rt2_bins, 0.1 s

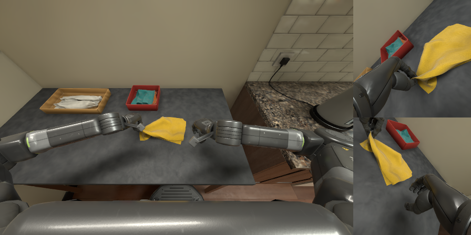R 335 -103 93, 0 0 -100, 94 34 0, 38, tips 15 20 125, 21 73 126, 4 73 126, -13 74 122, -27 75 109. L 405 202 48, 0 0 -100, -98 18 0, 0, tips 16 -38 125, 22 -51 126, 9 -51 127, -12 -47 122, -27 -49 109. Base. Head 0 53. Camera 67 0 593, 60 0 -80, 0 -100 0

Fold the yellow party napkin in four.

0 130 135 128 128 126 125 155 128 128 128 128 128 128 128 128 128 128 128 128 128 128 128 128 128 128 128 128 128 255 128 128 128 128 128 128 128 128 128 128 128 128 128 128 128 128 128 128 128 128
